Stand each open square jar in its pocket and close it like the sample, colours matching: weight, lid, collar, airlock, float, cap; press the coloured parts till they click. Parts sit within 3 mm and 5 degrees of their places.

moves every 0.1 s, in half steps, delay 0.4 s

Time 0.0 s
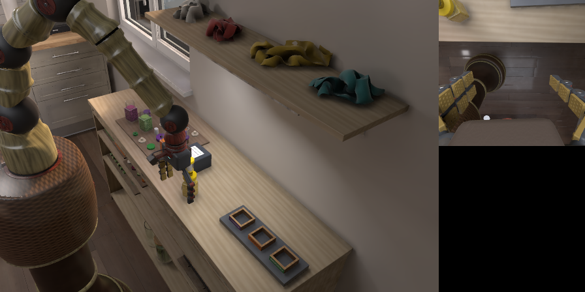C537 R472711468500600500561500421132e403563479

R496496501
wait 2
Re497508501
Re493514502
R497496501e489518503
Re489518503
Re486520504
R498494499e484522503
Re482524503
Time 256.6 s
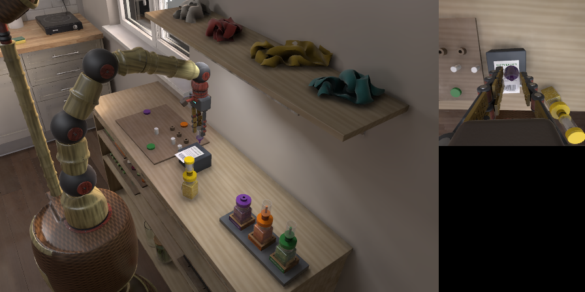C537 R486729580499600501561501421032e408625519

R552490393
R552488393499500497500
R552488393
R550488392
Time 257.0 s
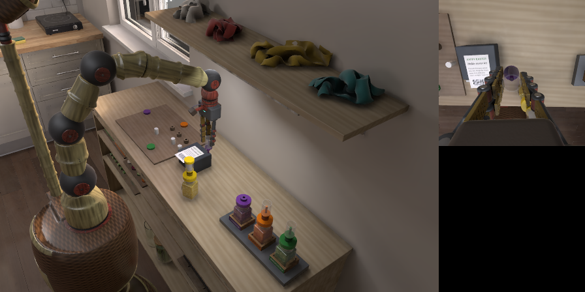C537 R497726558499600501561501421032e408624512

R550488392
R550490392
R550490394
R549490396
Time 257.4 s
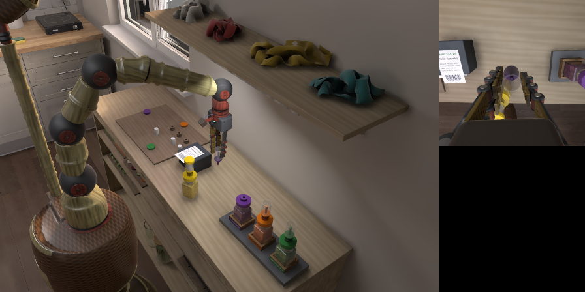C537 R507724537500600501561501421032e411624506

R547488404
R541490414
R533490427
R527492437
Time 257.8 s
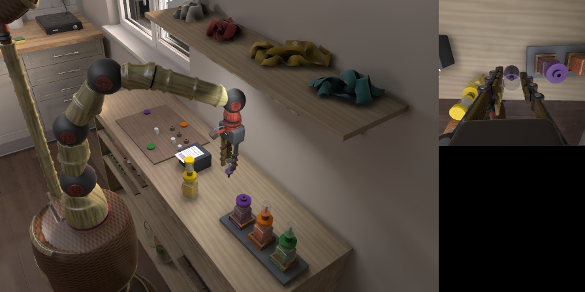C537 R518723515500600501561501421032e417625501

R521492450
R517494461
R511494474
R506494483
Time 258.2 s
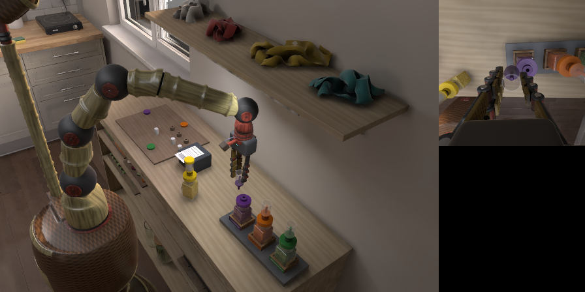C537 R526721498500600501561501421032e423627496

R501496492
hold
R497496501
hold
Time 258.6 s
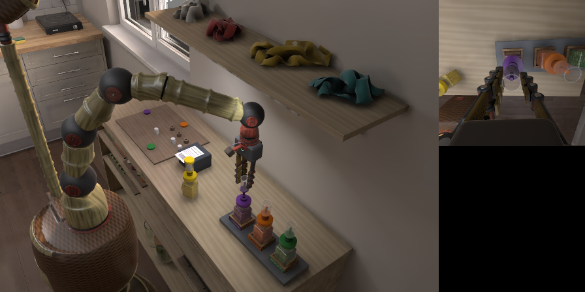C537 R530721491500600500561500421032e427629493

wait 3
R495496503
R494496504
hold
R496496501
hold
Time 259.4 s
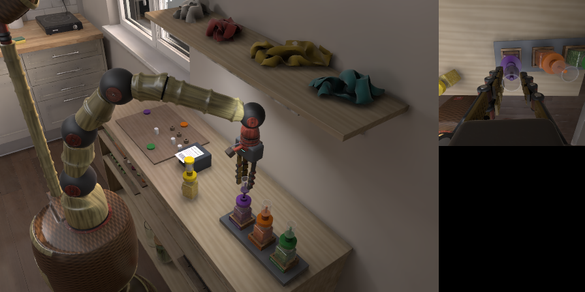C537 R530720490500600500561500421032e427629493

hold
R496500499
R496504499
R496508499
R498508499
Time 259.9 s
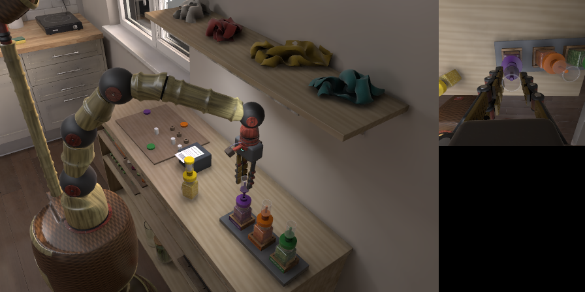C537 R530720491500600500561500421032e427629493

R497508501
R496508501
hold
hold
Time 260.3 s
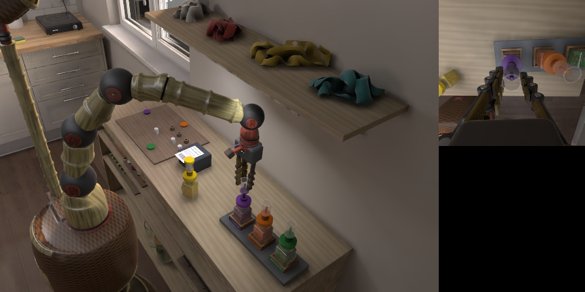C537 R530722490500600500561500421032e427629493

hold
hold
R498500499
R498504499
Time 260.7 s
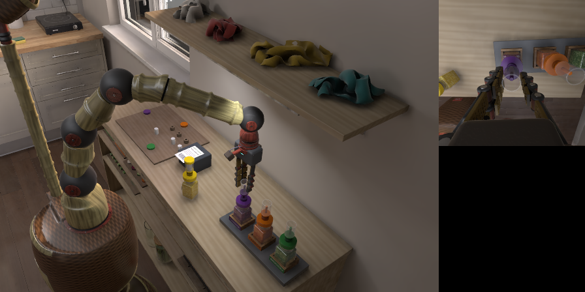C537 R530724490500600500561500421032e427629493

R497508501
R496508501
R496508501
R496506501
R496506501
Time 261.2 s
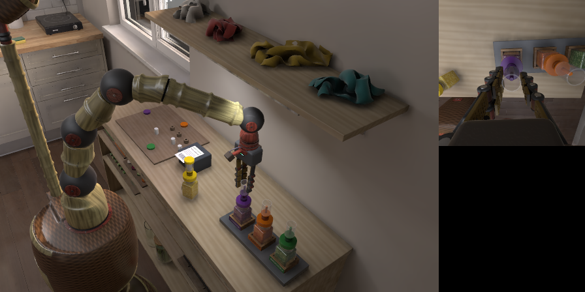C537 R530725490500600500561500421032e428629493

R496508501
R496512501
R496516501
hold
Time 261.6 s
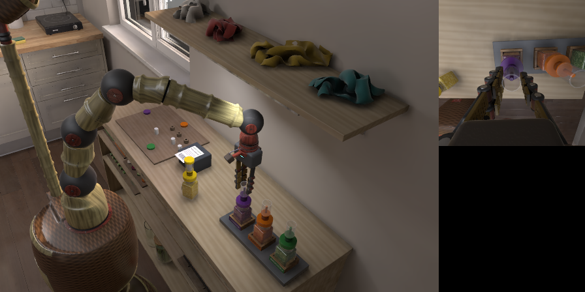C537 R530727490500600500561500421032e428630493

hold
R496520499
R496522499
hold
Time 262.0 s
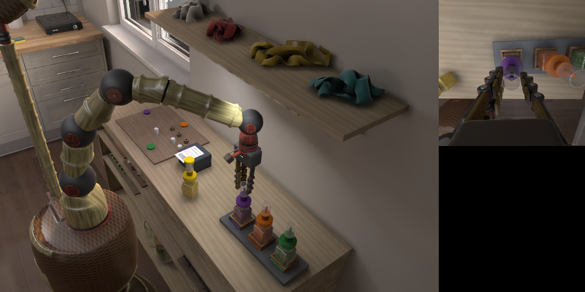C537 R530727490501600500561500421032e428630493

hold
R496526501
R496528501
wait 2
R494532500
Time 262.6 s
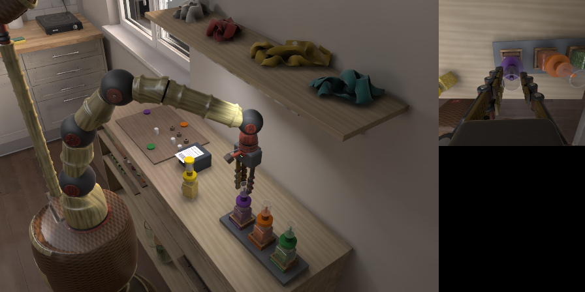C537 R530727490501600500561500421032e429630493

R494534500
hold
R494534498
hold
hold
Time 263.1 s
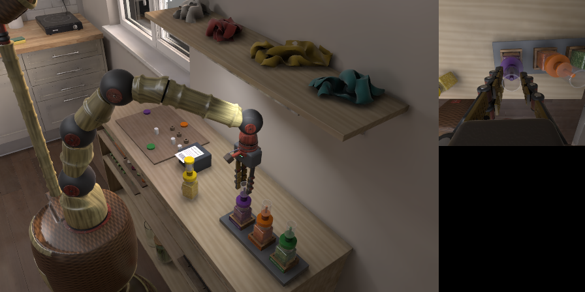C537 R530727490501600500561499421032e429630493

R494520498
R496508501
R496502501
R496496501500500500514
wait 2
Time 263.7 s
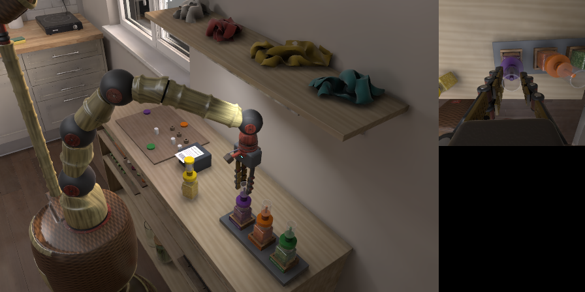C537 R530727490501600500561499421032e429630493

hold
hold
hold
hold
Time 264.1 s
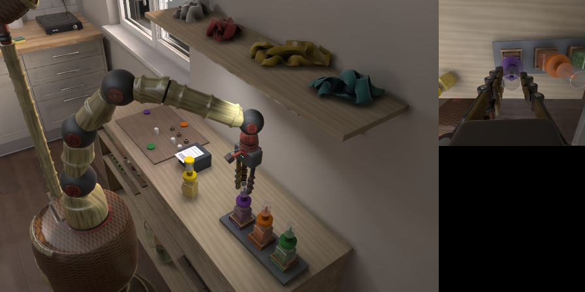C537 R530727491500600500561500421032e428630493

hold
R496492499
R496480499
R497466501
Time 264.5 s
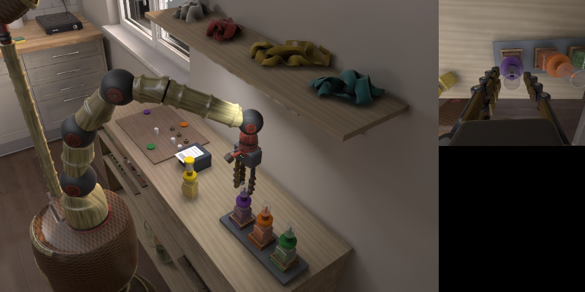C537 R530727491500600500561500421046e428630493

R497458501
R495460503500500500492
R491470510
R482482523
R469490542
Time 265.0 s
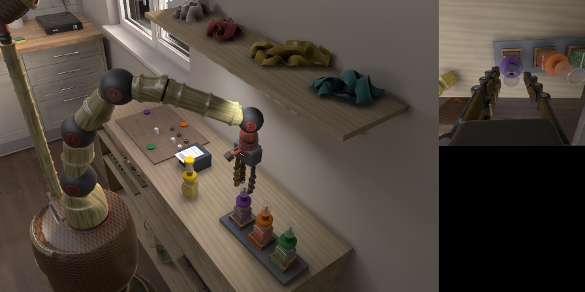C537 R530724490500600500561500421046e427629493

R455492561
R442494580
R434496590
R433500596
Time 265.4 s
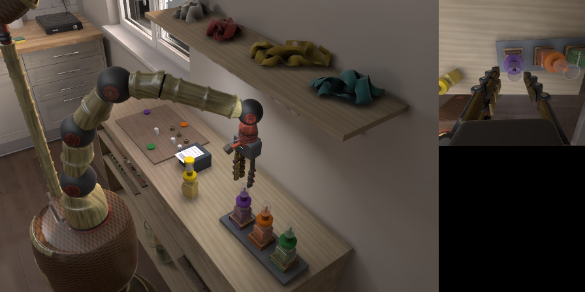C537 R528718492500600500561500421046e425628494

R433504596
R432508598
R430510597
R430514597
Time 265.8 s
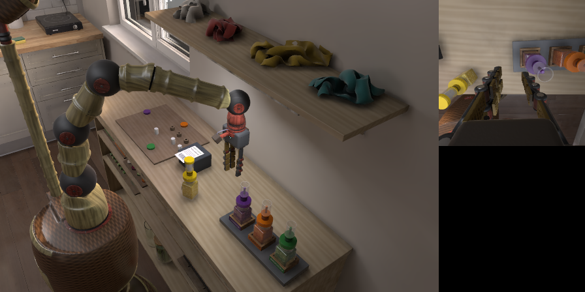C537 R518718507501600499561499421038e415624498

R433516596
R433522594
R435524594
R433528594
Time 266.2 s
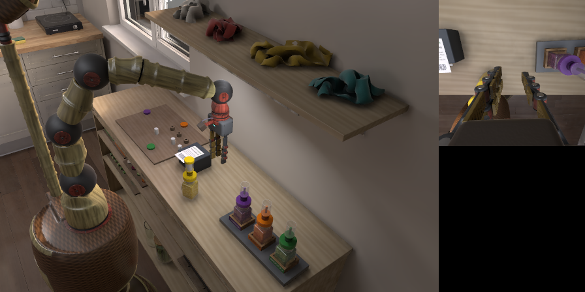C537 R505720527501600499561499421038e406622502

R436528593
R434532592
R436532593
R436532593
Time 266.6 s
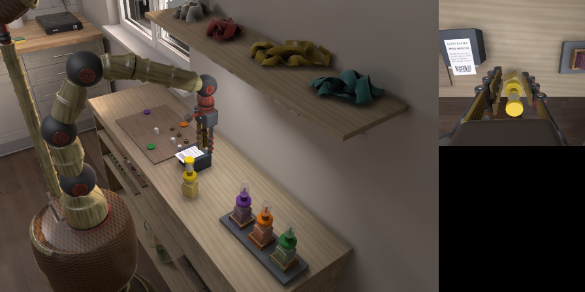C537 R491724546501600499561499421038e400621505

R436530591e506516534
R436530593
R436530593503500503500
R436530593
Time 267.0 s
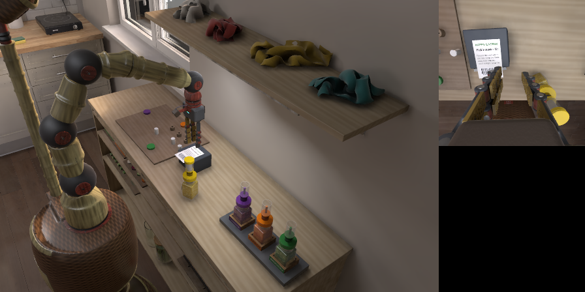C537 R478731566501600499561498421038e398622510

R436532591
R436532591502500501500
R436530593
R438530593
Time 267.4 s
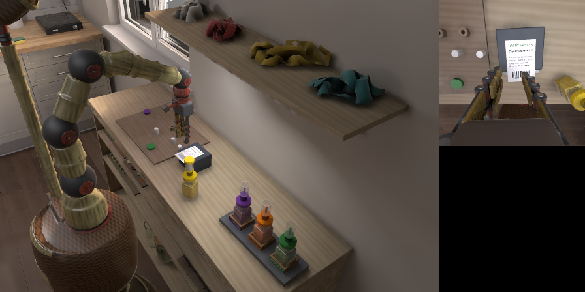C537 R465737585501600499561499421038e398624516

R438530593
R436532591
R439530589
R443528582
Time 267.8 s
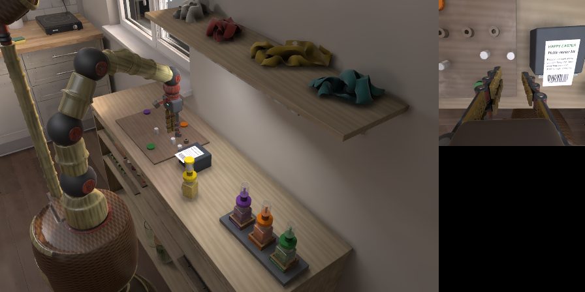C537 R452744603501600499561499421038e399627526

R450524574
R456520563
R463516555
R469514544
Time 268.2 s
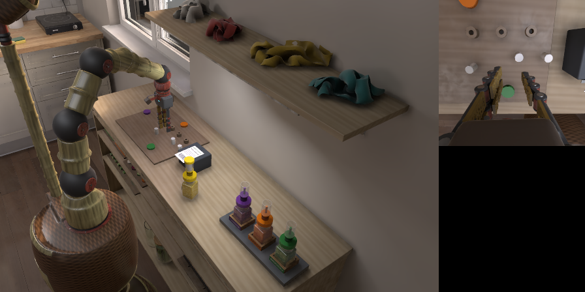C537 R440751622501600499561499421038e399632539

R476510534
R484504522
R490502511
R494498504
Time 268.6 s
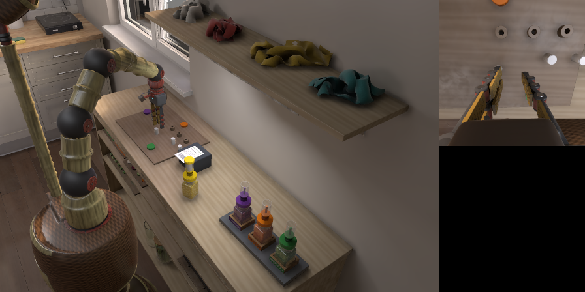C537 R430756636501600499561499421038e397637549

hold
hold
hold
hold
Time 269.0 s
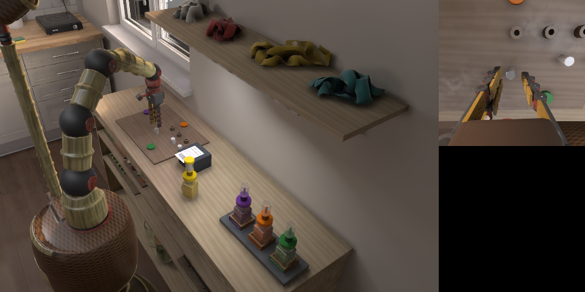C537 R426758642500600500561499421038e397639553

hold
R502496494
R504496495
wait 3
R499508497
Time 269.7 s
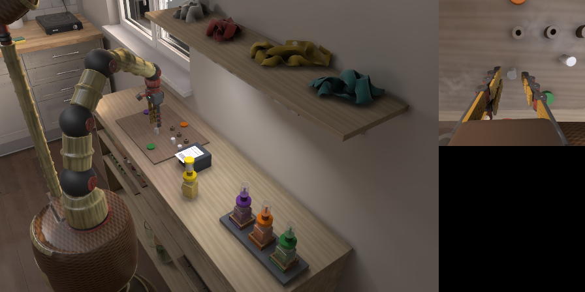C537 R426758642500600500561500421038e397639553

R498518499
R498530499
R500534500
R499532496
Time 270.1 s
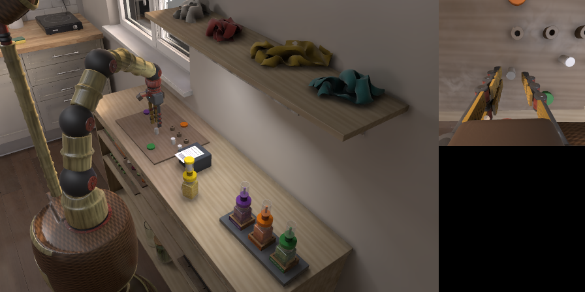C537 R427758642500600500561500421038e397639553

R499526496500500500482
R499514496
R499508497
R501502498
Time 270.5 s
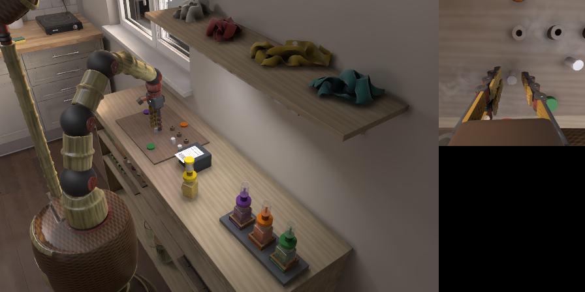C537 R427765642500600500561500421038e398642555

hold
hold
hold
hold
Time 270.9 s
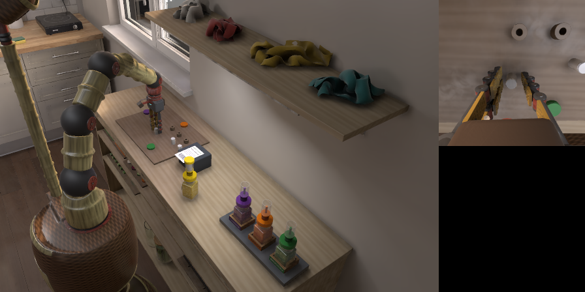C537 R426769642500600500561500421034e398643557

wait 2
R499480497
R500464494
R502446488
R504442476
R505444466
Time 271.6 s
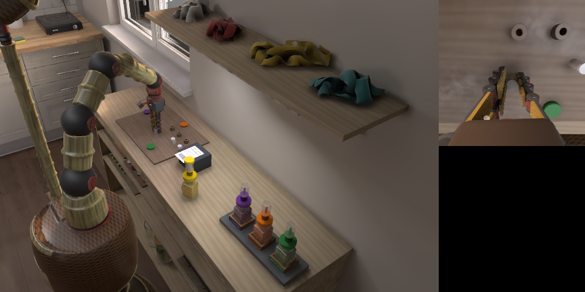C537 R427769642500600500561500421021e398643557

R507450454
R511456442
R514458433
R516464421
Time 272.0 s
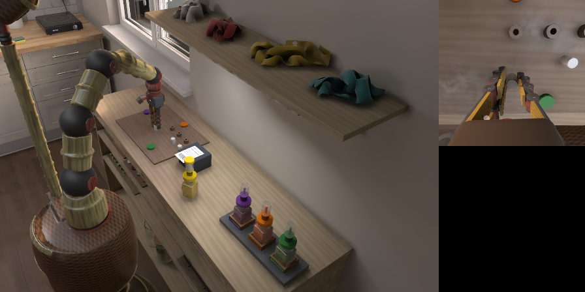C537 R427760640500600500561500421021e397639553

R517468409
R519476397
R522480389
R524482384
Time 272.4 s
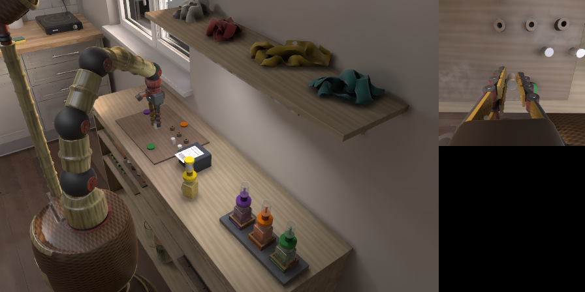C537 R429752630500600500561500421021e395633542

R524484382
R522486381
R522486383
R524484384498500499500
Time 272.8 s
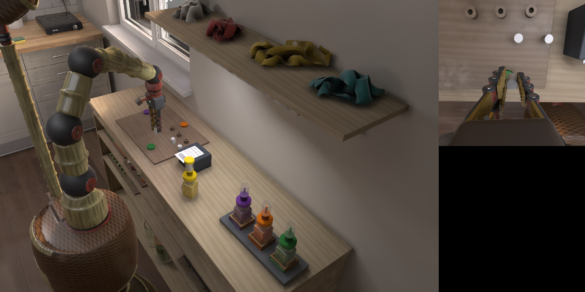C537 R433747610500600501561500421021e393627526

R524484382
R524484382
R524484382
R524484382
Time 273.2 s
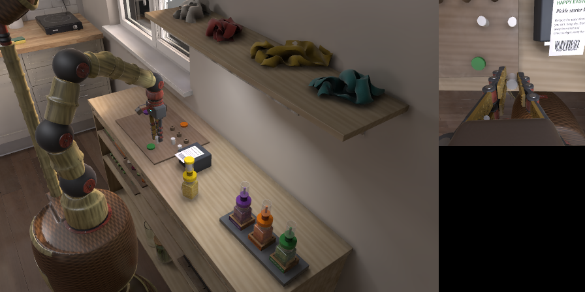C537 R438744587500600501561501421021e387623510

R526486384
R527486387
R531486392
R537486394
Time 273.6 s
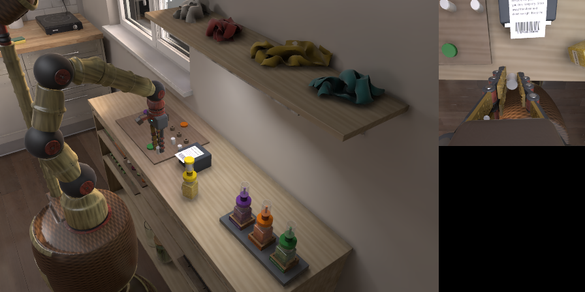C537 R442741564500600501561501421021e379621497

R543484396
R548484398
R552484401
R559486404
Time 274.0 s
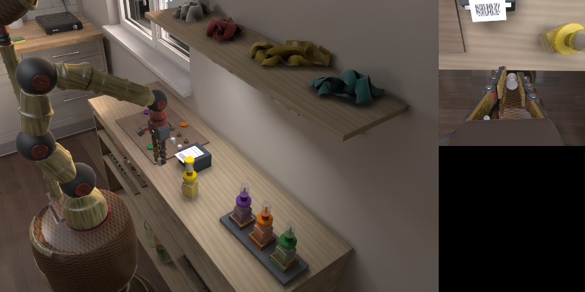C537 R447739541500600501561501421021e370621490

R564484407
R569484411
R572484414
R578486418
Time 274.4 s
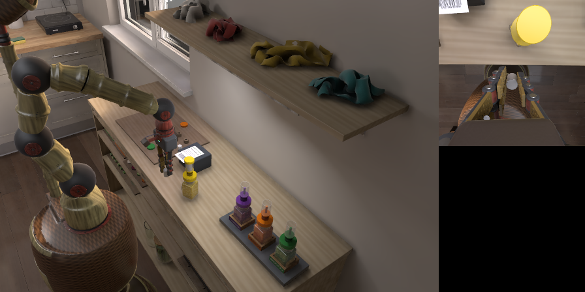C537 R457736521499600501561501421021e368621492

R583486422
R586484423
R591484423499500497500
R593484423
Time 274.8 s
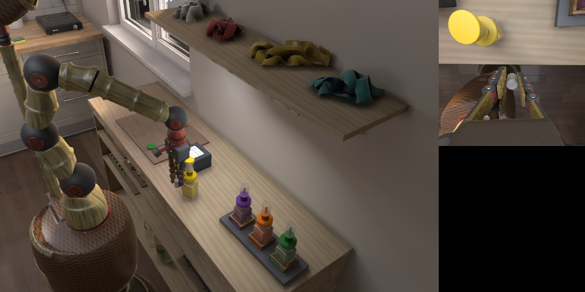C537 R470734504499600501561501421021e376620495

R595484424
R593484423
R593484423
R592484425
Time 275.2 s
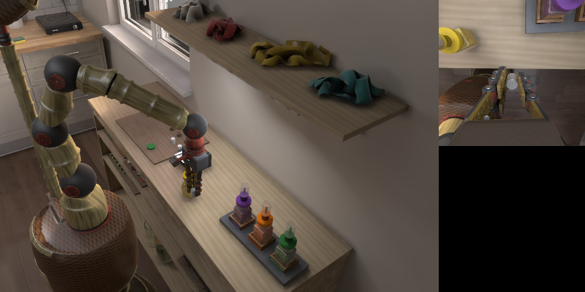C537 R487731489499600501561501421021e391621494

R591484427
R591484427
R590484426
R587484428
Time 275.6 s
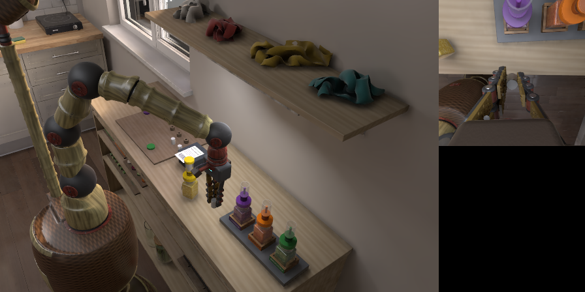C537 R506729473499600501561501421021e409624489

R583484433
R578484443
R572480454
R566476471
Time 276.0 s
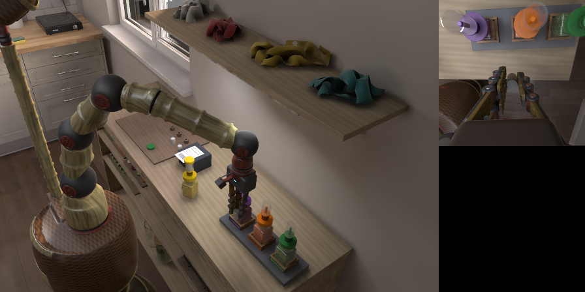C537 R525726459499600501561501421021e426630482

R563472487
R559468505
R554466516
R550472514
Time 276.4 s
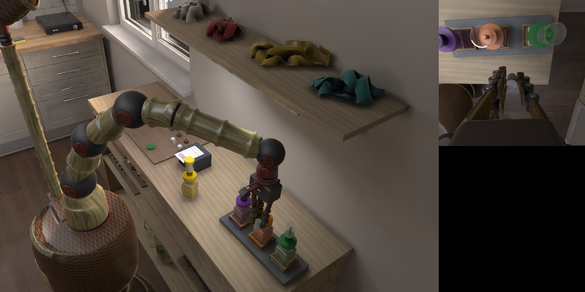C537 R541723446499600501561501421021e441640475

R548480507
R543490497
R538496494
R526498492
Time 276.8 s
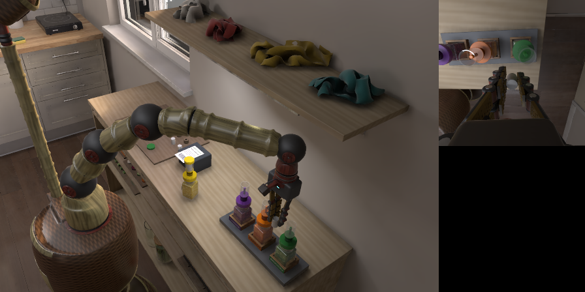C537 R554717446499600500561501421021e453648474

R514496496
R504494499
R497496501
hold
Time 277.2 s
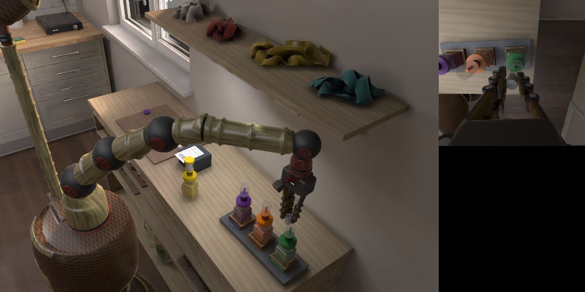C537 R564715446499600500561501420021e463658472

hold
hold
hold
R495496503
